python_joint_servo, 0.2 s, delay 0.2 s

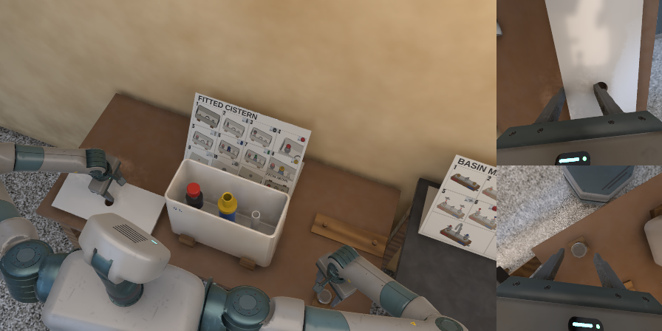R joints 70 87 -108 130 -117 62 -84, 329 -464 97, 0 1 -100, 73 68 0, 74. L joints 74 53 -110 108 -122 57 -32, 552 310 41, 18 -2 -98, -97 16 -18, 68. Torso joints 756. Base. Camera -211 -263 1643, 52 7 -85, 20 -98 4
right.servo_j([1.228, 1.527, -1.886, 2.263, -2.035, 1.088, -1.471])
right.gripper.move(0.074)
left.servo_j([1.293, 0.920, -1.924, 1.885, -2.127, 0.998, -0.552])
left.gripper.move(0.068)
torso.move(0.756)
base.move(0.000, 0.000, 0.000)

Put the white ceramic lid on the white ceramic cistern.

right.servo_j([1.227, 1.527, -1.886, 2.262, -2.034, 1.086, -1.473])
left.servo_j([1.239, 1.070, -1.874, 2.124, -2.490, 0.979, -0.346])
left.gripper.move(0.056)
